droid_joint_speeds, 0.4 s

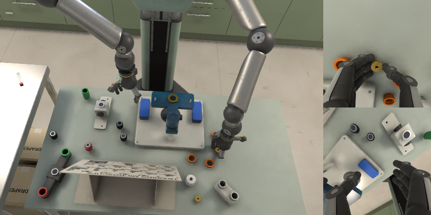R joints 108 24 -127 116 -57 4 -55, 444 -122 179, -1 0 -100, -61 -79 1, 77, tips 0 -48 145, 23 45 147, 0 46 147, -23 45 147. L joints 81 28 -124 57 -52 13 -54, 615 307 18, 0 -1 -100, 100 0 0, 23, tips 0 20 144, 23 -15 146, 0 -20 147, -23 -16 146. Torso joints 783. Base. Camera 1149 10 1182, -54 2 -84, -4 100 5

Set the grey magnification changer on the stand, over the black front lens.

[-0.20, 0.48, 0.06, 0.03, -0.17, -0.22, -1.10, 0.40, 0.000, 0.000, 0.000, 0.000, 0.000, 0.000, 0.000, 0.000, 0.000, 0.000, 0.000, 0.000, 0.00, 0.00, 0.00, 0.00, 0.00, 0.00, 0.00, 0.93, 0.000, 0.000, 0.000, 0.000, 0.000, 0.000, 0.000, 0.000, 0.000, 0.000, 0.000, 0.000, -0.001, 0.000, 0.000, 0.000]
